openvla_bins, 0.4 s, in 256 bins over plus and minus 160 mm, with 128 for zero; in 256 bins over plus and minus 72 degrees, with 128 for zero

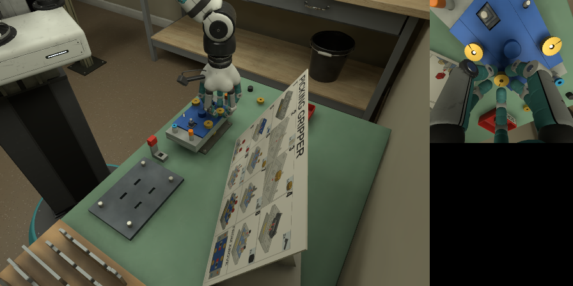R 15 -97 839, 2 68 73, 60 -59 54, 31, tips 0 -23 147, 22 -7 146, 14 19 147, -14 19 147, -22 -7 147. Base. Camera 636, -2 -68 -73

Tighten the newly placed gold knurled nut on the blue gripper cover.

128 129 130 127 74 70 49 128 129 128 128 128 128 128 128 128 128 128 128 128 129 128 128 128 128
